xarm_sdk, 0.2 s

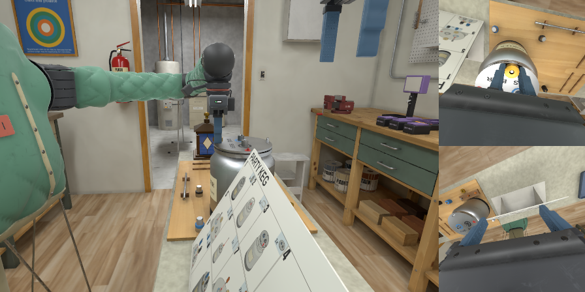R 766 -121 1223, 0 0 -100, 0 -100 0, 110. L 580 187 1019, 0 0 -100, -5 100 0, 28. Base. Camera 598 -499 1189, -2 96 -27, 100 2 1
right.set_servo_cartesian([765.9, -120.9, 1223.5, 179.9, 0.1, 0.0])
right.set_gripper_position(850)
left.set_servo_cartesian([579.6, 187.0, 1019.0, 179.8, 0.0, -177.0])
left.set_gripper_position(218)
base.move(0.0, 0.0, 0.0)

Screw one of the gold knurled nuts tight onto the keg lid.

right.set_servo_cartesian([765.9, -120.9, 1223.4, 180.0, 0.1, 0.0])
left.set_servo_cartesian([580.1, 187.2, 1018.5, 179.7, -0.2, -204.4])
left.set_gripper_position(2)
base.move(0.1, 0.0, 0.0)
